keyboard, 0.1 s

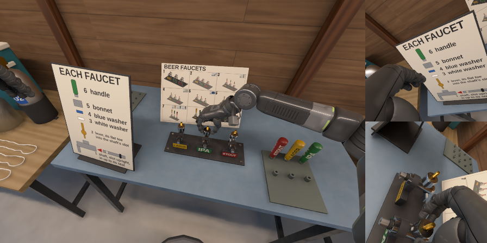R 105 493 431, 1 100 0, -92 1 40, 27, tips 14 27 124, 24 69 125, 6 70 125, -9 40 57, -22 40 52. L -323 196 221, 0 100 0, 16 0 -99, 96, tips 15 12 123, 21 -106 124, 4 -106 125, -13 -107 122, -28 -104 102. Base. Head -9 45. Camera 619, 0 71 70, 100 0 0

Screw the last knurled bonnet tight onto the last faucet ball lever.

R> w1 q10 x1 middle 0 -2 0
